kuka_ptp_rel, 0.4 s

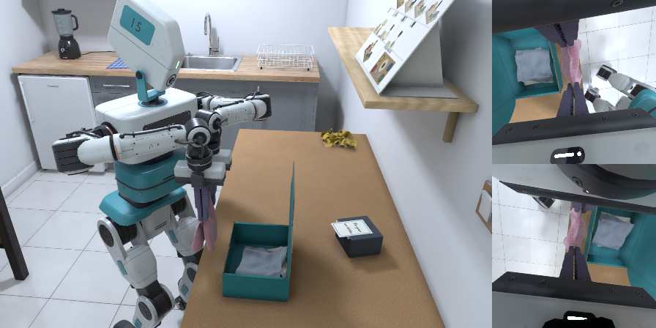R joints 115 35 -99 91 112 -94 -69, 469 -154 1018, -2 3 -100, 82 57 0, 4. L joints 104 2 -83 83 102 -97 28, 409 -67 1001, 2 -3 -100, -82 -57 0, 4. Torso joints 311. Base. Camera 1168 -776 1673, -58 67 -47, 75 66 0

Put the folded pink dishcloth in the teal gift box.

R: PTP_REL {A1 -2.91, A2 0.81, A3 -1.00, A4 -1.63, A5 -2.92, A6 1.87, A7 -2.97}
R: GRIP(0.0)
L: PTP_REL {A1 -2.10, A2 -2.88, A3 -2.20, A4 -4.47, A5 -2.97, A6 1.81, A7 -2.18}
L: GRIP(0.6)
